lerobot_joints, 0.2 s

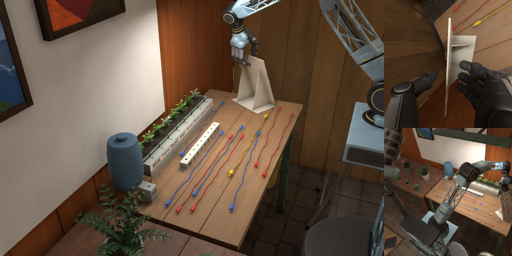R joints 20 39 2 79 -29 70 -67, 730 -359 1087, -22 -39 -90, 44 78 -44, 47, tips 0 -36 176, 30 35 178, 0 34 178, -30 35 178. Torso joints 510. Base. Camera 168 1403 1750, 40 -76 -51, -90 -44 -3
{"j1.pos": 20.3, "j2.pos": 38.6, "j3.pos": 1.9, "j4.pos": 79.2, "j5.pos": -28.9, "j6.pos": 70.1, "j7.pos": -67.2, "grip.pos": 31, "thumb_x.pos": 0.0, "thumb_y.pos": -36.3, "thumb_z.pos": 176.1, "index_x.pos": 30.3, "index_y.pos": 34.6, "index_z.pos": 177.8, "middle_x.pos": 0.0, "middle_y.pos": 34.1, "middle_z.pos": 177.7, "ring_x.pos": -30.3, "ring_y.pos": 34.6, "ring_z.pos": 178.0, "t1.pos": 509.6, "forward.pos": 0.0, "left.pos": 0.0, "turn_left.pos": 0.0}

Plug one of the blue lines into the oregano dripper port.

{"j1.pos": 21.1, "j2.pos": 37.2, "j3.pos": 3.2, "j4.pos": 77.7, "j5.pos": -26.6, "j6.pos": 72.0, "j7.pos": -69.0, "grip.pos": 31, "thumb_x.pos": 0.0, "thumb_y.pos": -36.3, "thumb_z.pos": 176.0, "index_x.pos": 30.3, "index_y.pos": 35.0, "index_z.pos": 177.7, "middle_x.pos": 0.0, "middle_y.pos": 34.3, "middle_z.pos": 177.6, "ring_x.pos": -30.3, "ring_y.pos": 34.9, "ring_z.pos": 177.9, "t1.pos": 509.7, "forward.pos": 0.1, "left.pos": 0.0, "turn_left.pos": 0.0}
